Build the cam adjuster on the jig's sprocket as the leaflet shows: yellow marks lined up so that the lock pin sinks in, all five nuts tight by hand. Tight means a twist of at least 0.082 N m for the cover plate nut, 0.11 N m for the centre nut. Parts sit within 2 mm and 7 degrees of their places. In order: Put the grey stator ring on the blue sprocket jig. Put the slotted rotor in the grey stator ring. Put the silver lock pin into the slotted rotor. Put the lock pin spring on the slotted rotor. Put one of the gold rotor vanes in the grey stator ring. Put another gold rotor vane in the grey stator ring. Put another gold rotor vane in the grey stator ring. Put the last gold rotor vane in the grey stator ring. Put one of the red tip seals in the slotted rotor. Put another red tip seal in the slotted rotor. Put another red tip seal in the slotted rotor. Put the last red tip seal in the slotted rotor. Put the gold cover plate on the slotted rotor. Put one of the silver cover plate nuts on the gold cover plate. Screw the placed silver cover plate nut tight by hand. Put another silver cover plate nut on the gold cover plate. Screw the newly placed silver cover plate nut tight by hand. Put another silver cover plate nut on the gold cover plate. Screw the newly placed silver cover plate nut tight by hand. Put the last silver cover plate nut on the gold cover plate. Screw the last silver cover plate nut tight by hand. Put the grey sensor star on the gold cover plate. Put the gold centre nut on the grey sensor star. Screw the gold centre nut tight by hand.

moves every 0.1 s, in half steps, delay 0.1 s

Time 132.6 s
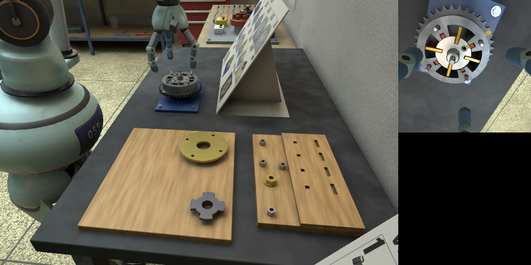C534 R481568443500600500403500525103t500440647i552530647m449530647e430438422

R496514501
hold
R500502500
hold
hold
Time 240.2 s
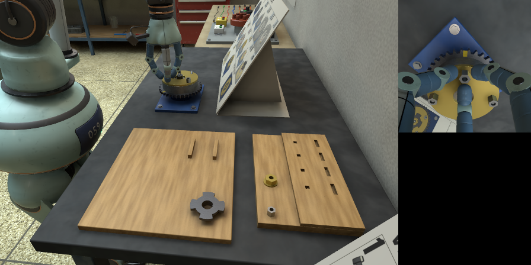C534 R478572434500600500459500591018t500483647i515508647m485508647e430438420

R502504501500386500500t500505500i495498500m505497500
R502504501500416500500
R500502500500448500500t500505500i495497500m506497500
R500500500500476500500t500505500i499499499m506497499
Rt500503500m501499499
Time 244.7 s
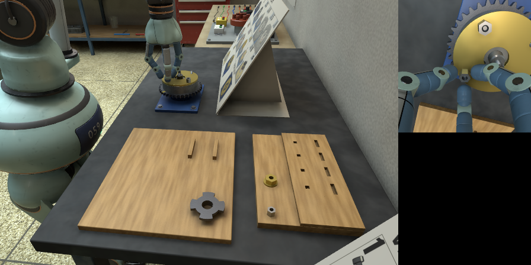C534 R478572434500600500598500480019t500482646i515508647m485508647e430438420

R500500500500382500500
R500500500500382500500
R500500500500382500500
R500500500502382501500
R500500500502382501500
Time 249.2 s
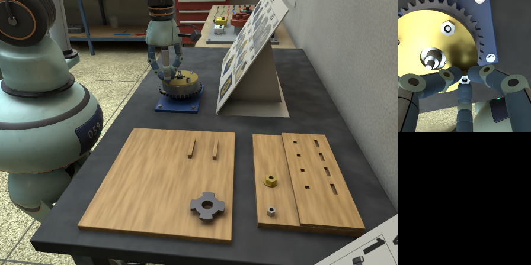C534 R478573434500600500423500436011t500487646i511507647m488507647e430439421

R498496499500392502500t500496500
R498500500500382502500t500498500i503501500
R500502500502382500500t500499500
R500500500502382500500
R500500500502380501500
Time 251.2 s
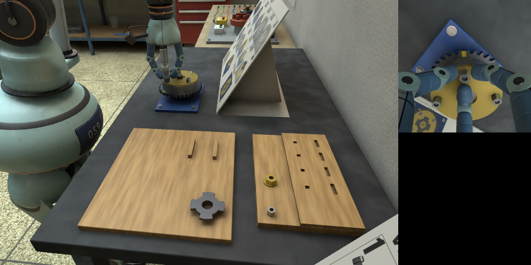C534 R478572434500600500480500598018t500483646i515508647m485508647e430438420

R500504500502382500500
R502504501500390500500t500505500i495498500m505497500
R502502501500414500500
R500500500500448500500t500505500i495497500m505497500
R500500500500476500500t500505500i499499499m505497499
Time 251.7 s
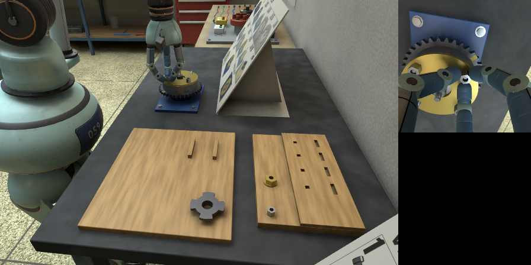C534 R478573434500600500409500542011t500487646i512507647m488506647e431439421

Rt500501500i498499499m502499499
Rt500504498i493496496m507497496
Rt500507495i488493493m511494493
R500500498500508500500t500507496i489493494
R500500500500550500500
R500500500500594500500m511494494
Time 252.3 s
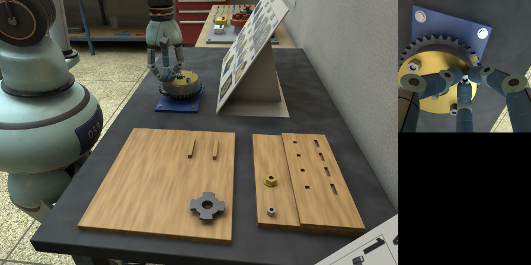C534 R478573434500600500408500538007t500489646i511506646m490505647e431439421

R500498500500618500500t500508496i488493493m512494493
R500498500498620500500t500509495i486493492m513493492
R500500500498622500500t500510495
R500500500498622500500
R500498500500622500500
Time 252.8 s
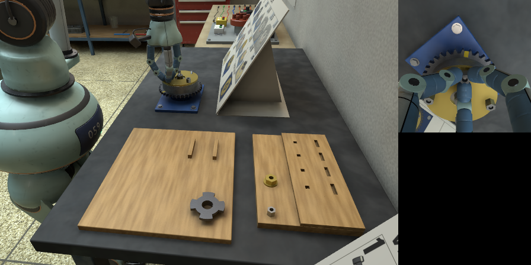C534 R478573434500600500482500598007t500488646i511506646m490505646e431439421

R500498500500622498500
R500498500498622499500
R500498502498622500500
R500498502500620500500
R500498500500620500500
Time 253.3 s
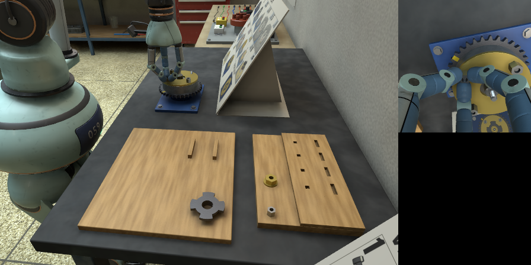C534 R478573434500600500587500548007t500488646i510506646m490505646e431439421

R500498500500622500500
R500498502498622500500
R500498502498620500500
R500498500500620498500
R502498500500618498500i488492493m514493492
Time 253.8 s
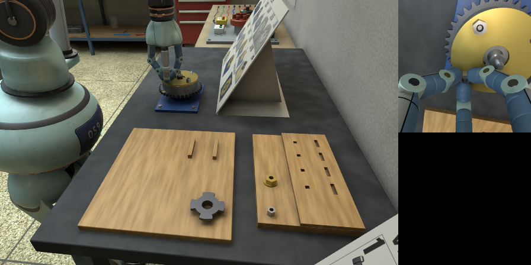C534 R478573434499600500587500451007t500488646i510506646m490505646e431439421

R502498501498622500500
R502498501498622500500
R502498500498622499500
R500498500500622498500
R500498500500620500500t500508496i491494495m511495494
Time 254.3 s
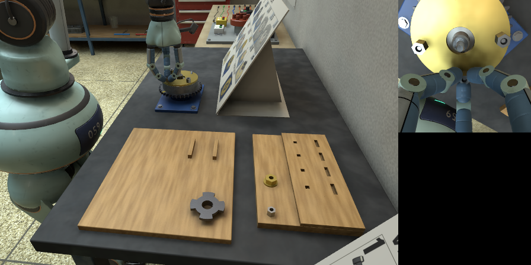C534 R478573434500600500494500400007t500488646i510506646m489505646e431439421

R502498500500624500500t500503499i497498498m504498498
R500496500498602500500t500499500i501500500m499500500
R500494500498520500500t500496500i503501500m497501500
R500494498500434500500t500496500i503502500m496502500
R500498498502392500500
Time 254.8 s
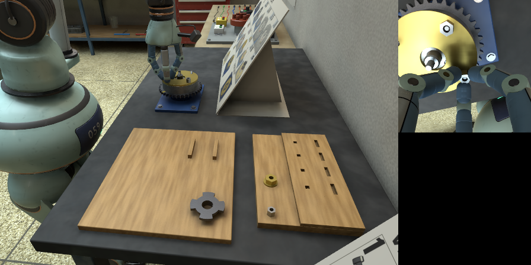C534 R478573434500600500429500430012t500486646i512507647m487506647e430439420

R498500500502384500500t500498500i502501500m498502500
R498500500500382500500
R500500500500382500500t500499500i501500500
R500500500502384501500m500501500
R500500500502384501500
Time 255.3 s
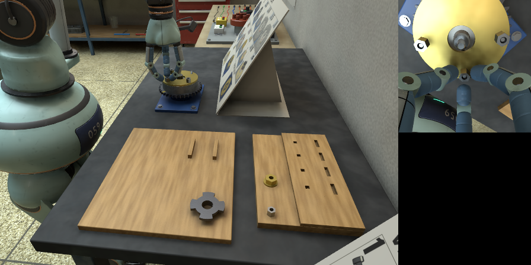C534 R478572434500600500528500404018t500483646i514508647m485508647e430438420

R500500500500384500500
R500500500500382500500
R500500500502382500500
R500500500502382501500
R500500500500382500500
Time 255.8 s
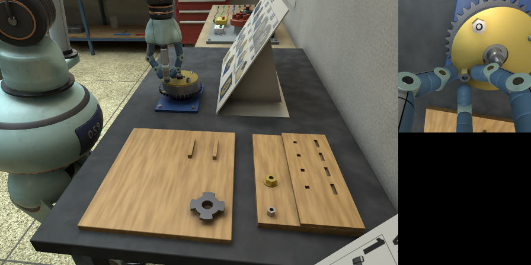C534 R478572434500600500595500470018t500483646i514508647m485509647e430438420

R500500500500384500500
R500500500502384501500
R500500500502384501500
R500500500500382500500
R500500500500382500500
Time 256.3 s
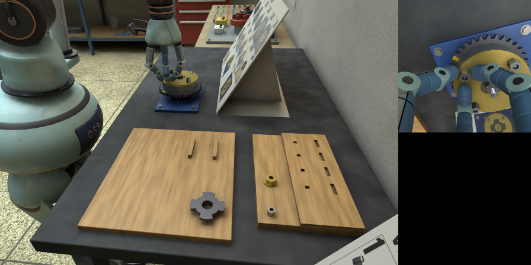C534 R478572434500600500563500578018t500483646i514508647m485509647e430438420

R500500500502380500500
R500500500502384500500
R500502500500380500500
R500502500500380500500
R502502500502382500500
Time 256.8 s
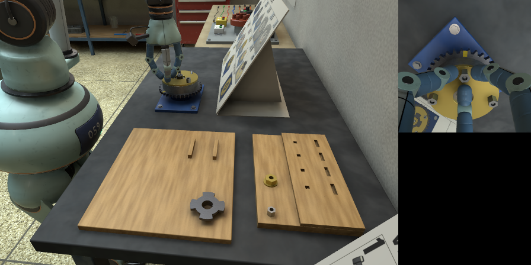C534 R478573434500600500469500595018t500483646i514508647m485509647e430438420

R502504500502388500500t500505500i496497500m505497500
R500504502500418500500
R500502502500448500500t500505500i495497500m505497500
R500500500500476500500t500505500i497499500m505497500
Rt500501500i498499499m502499499
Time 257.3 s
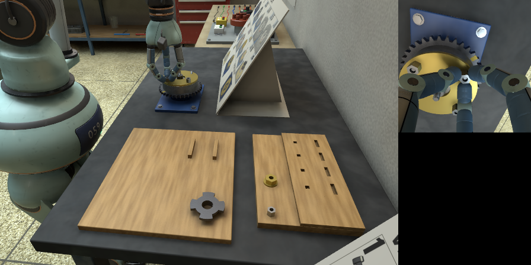C534 R478573434500600500408500539010t500487647i512506647m489506647e431439421

Rt500504498i493496496m507496496
R500500500500500500500t500507496i489493493m511494493
Rt500507496
R500500500500508500500
R500498500500550500500
R500498500500594500500
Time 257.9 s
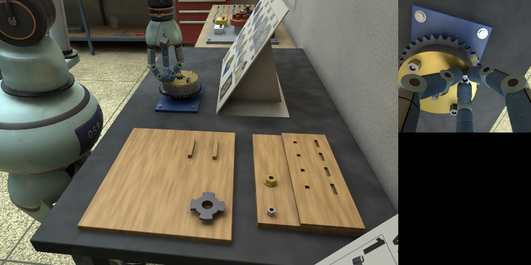C534 R478573434500600500409500542007t500488646i511506647m490506647e431439421

R500498500498618500500t500507496
R500498500498620500500t500508495i488494493m512494493
R500498500498620500500t500510495i487493492m513493492
R500498500498622500500i486493492m514492492
R500498500498620499500
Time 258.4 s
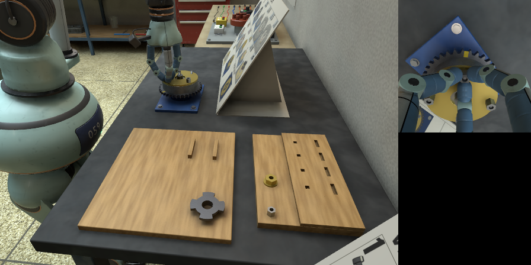C534 R478573434500600500483500599007t500488646i511505646m490506647e431439421

R500498500500622498500
R500498500500622500500m513493492
R500498500500620500500
R500498500498620500500
R500498502498620500500
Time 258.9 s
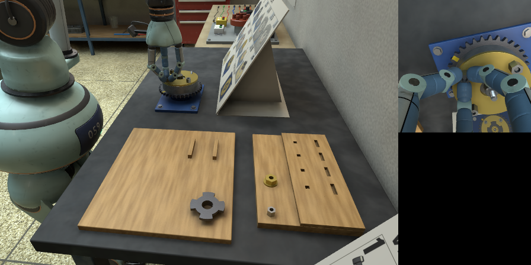C534 R478573434500600500582500557007t500488646i511505646m490505647e431439421

R500498502500622500500
R500498500500620498500
R500498500498620499500
R500498502498620500500
R502498501500620500500
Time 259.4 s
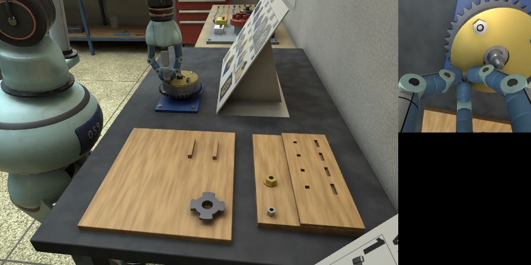C534 R478573434500600500588500452007t500488646i510505646m490505647e431439421

R502496500500622498500
R500496500500622498500
R500498502500622500500
R502498500498622500500
R502496500498622500500t500508496i491494495m511494494
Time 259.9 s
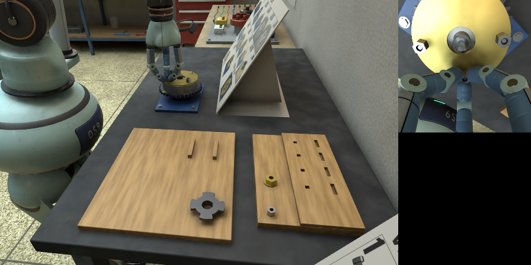C534 R478573434500600500495500400007t500489646i510506646m490506647e431439421

R500496500498620499500t500503499i497498499m504498498
R500496500498614499500t500499500i501500500m499500500
R500496500500572500500t500497500i503502500m497501500
Rt500495499i504502499m496502499
Ri503502499
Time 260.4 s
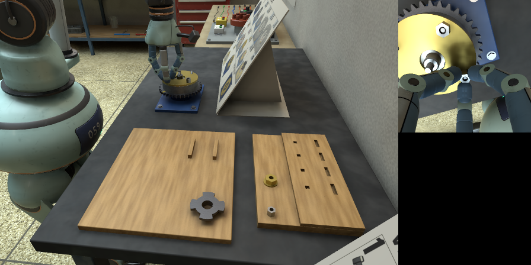C534 R478573434500600500414500449011t500487647i512506647m488507647e431439421

Rt500498500m497502500
R500500500500492500500i501501500
R500498498500452500500t500499500m499501500
R498498499500408500500t500499500
R498500499500388500500
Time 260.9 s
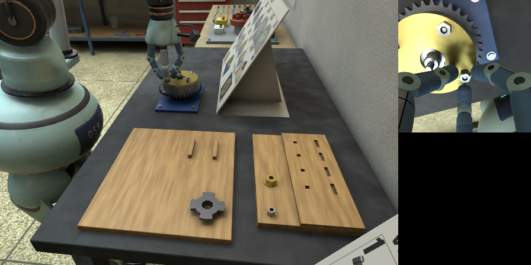C534 R478572434500600500427500431019t500483646i515508646m484509647e430438420

R500502500502382500500
R500504502502382501500
R500506502500392502500
R500504500500430500500
Rt500504500i496498500m504498500
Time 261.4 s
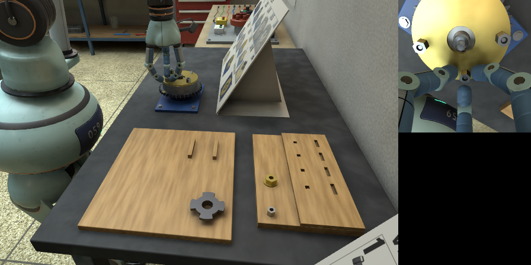C534 R478573434499600500515500401019t500482646i515508646m484509647e431439421

R500500500
Rm504498500
Rt500504500i496498500m504497500
Ri496498500m504497500
Rt500504501i501500500m502499500
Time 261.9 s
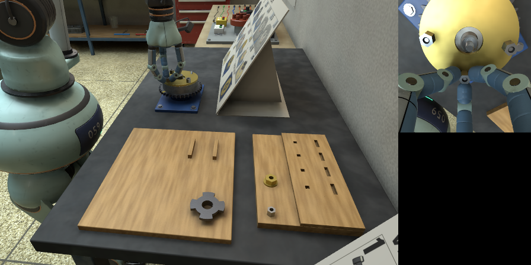C534 R478574434500600500525500403010t500487646i511507647m489506647e431439421

Rt500505497i492495495m508495495
Rt500511493i483490489m517491489
R500502500500504500500t500512492i483490489
R500500500500522500500t500511494i484491490m515491490
R500498500500540500500
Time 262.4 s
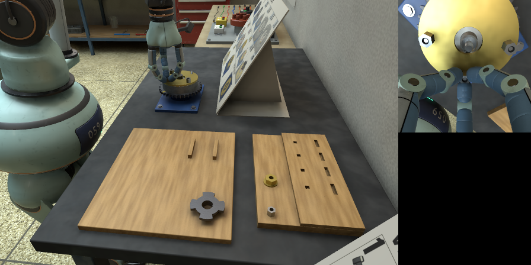C534 R478574434500600500522500402006t500489646i510505646m490506646e431439421

R500500500500546500500
R500500500500544500500
R500500500500538500500
R500500500500534500500
R500500500500532500500
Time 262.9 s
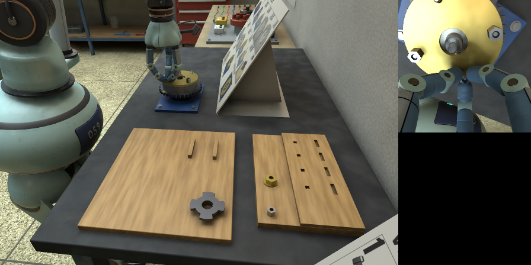C534 R478574434500600500484500401006t500489646i511505646m491506646e431439421

R500500500498530500500
R500500500498526500500i483494491m513490491
R500500500500524500500
R500500500500524500500
R500500500500522500500t500513493i480493488m515488489
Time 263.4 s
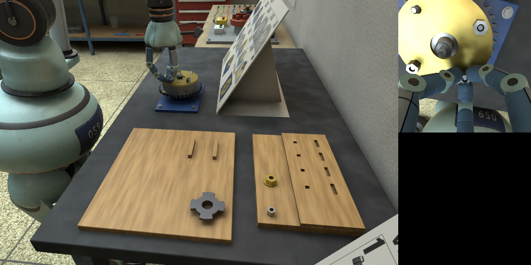C534 R478574434500600500459500409007t500489646i511504646m491506646e432439421

R500500500500518500500t500514491i478492486m517487487
R500500500500518500500t500516491i476491485m519485486
R500500500500518500500m518485486
R500500500500516500500i476492485
R500500500500514500500
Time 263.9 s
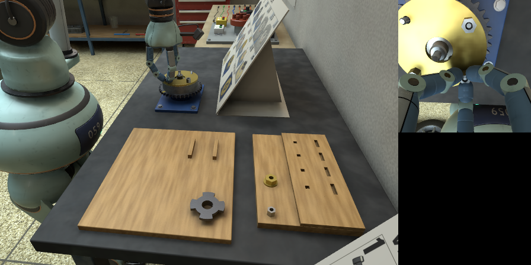C534 R478574434500600500444500417006t500489645i511504646m492506646e432439421

R500500500500514500500
R500500500500514500500
R500500500500512500500
R500500500500508500500
Rt501516491i475494485m517483486
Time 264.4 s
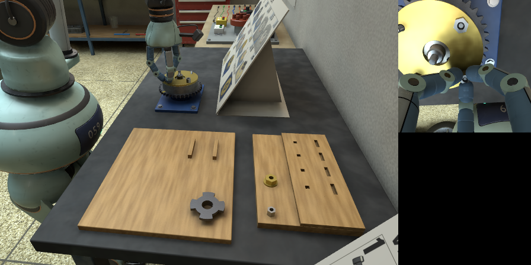C534 R478574434500600500435500424006t500489645i511504646m492507646e432439421

hold
hold
R500500500500506500500
R500500500500510500500
hold
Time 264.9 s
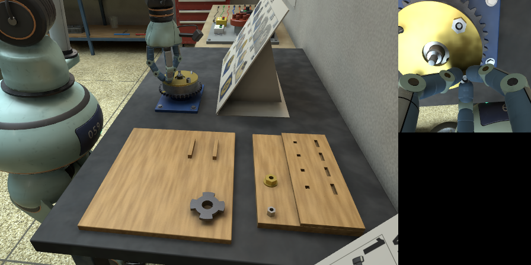C534 R478574434500600500433500426006t500489645i511504646m492507646e432439421

Rt501516491i474495485m516482486
hold
hold
R500498500t501508496i487496493m509491494
Rt500501500i500499500m501500500
R500496500t500498500i502501500m498501500
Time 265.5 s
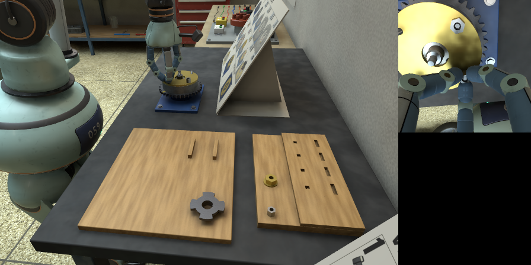C534 R478574434500600500432500427006t500489646i511504646m491506646e431439421

Rt500496500i503502500m497502500
R502496500t500497499
hold
R500500500t500499500i501502500m497501500
Rt500499501m497500500
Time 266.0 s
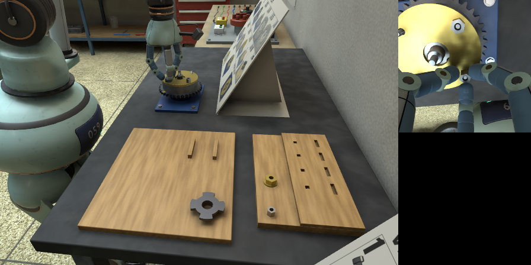C534 R478573434500600501431500427015t500484645i515506646m488509646e431439421

Rt500499501i500502500m497500500
hold
R500502500500482500500t500499500i500501500
R500502500500452500500
R500502500500446500500
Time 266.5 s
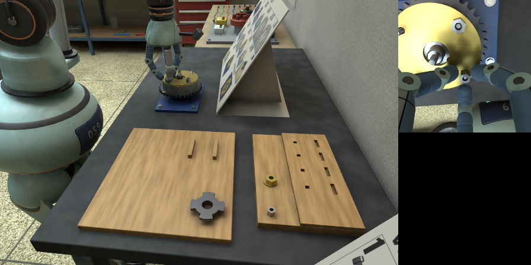C534 R478573434500600500435500424018t500483646i515508646m485509646e431439421

R500502500
R498502500500492500500t500504500i496498500m504498500
hold
R500500500t500504500i496498500m504497500
Rt500504500i496498500m504497500
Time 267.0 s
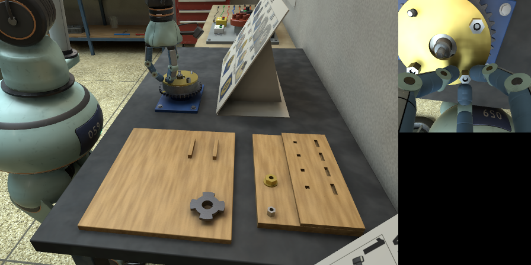C534 R478574434500600500455500411013t500485646i513507647m488508646e431439421

Rt500504500i500501500m504497500
Rt500501500i498499499m501499499
Rt500506496i490494494m509495494
Rt500512493i483490489m516491489
R500500500500506500500
